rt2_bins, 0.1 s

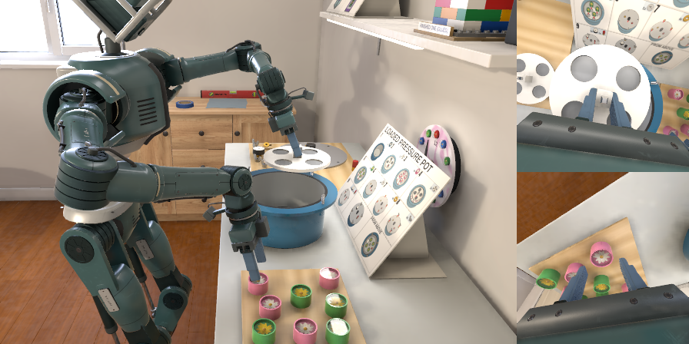R 447 -300 73, 25 -2 -97, 8 100 0, 58. L 513 53 222, 37 6 -93, 15 -99 0, 24. Base. Camera 534 -1089 635, -10 91 -39, 99 12 1

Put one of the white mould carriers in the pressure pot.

0 128 128 128 128 128 128 120 121 116 124 128 128 128 254 128 128 128
